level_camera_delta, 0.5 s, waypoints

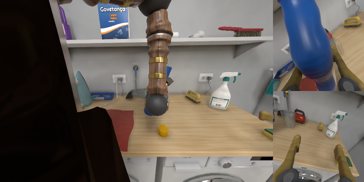R 461 182 242, -2 24 97, 100 0 2, 100. L 106 183 457, 22 19 96, 92 30 -27, 63. Camera 372, -1 35 94, 100 1 0

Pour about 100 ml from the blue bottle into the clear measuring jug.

R500500499 L409508602510491542491
